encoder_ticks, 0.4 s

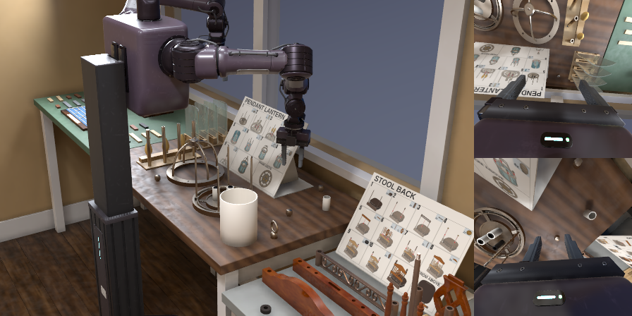R joints 92 37 -119 93 -62 1 106, 485 -189 171, 0 0 -100, 65 -76 -1, 46. L joints 128 53 -131 97 -79 20 128, 496 335 368, 0 0 -100, 0 100 0, 110. Torso joints 927. Base. Camera -725 -1724 990, 50 78 -38, 84 -54 0
3098,2464,699,3107,1337,2054,3252,46,3503,2652,562,3151,1155,2279,3505,110,927,0,0,2048

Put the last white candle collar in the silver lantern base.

3040,2405,634,2858,1421,2146,3050,46,3504,2652,562,3151,1153,2280,3504,110,926,0,0,2048
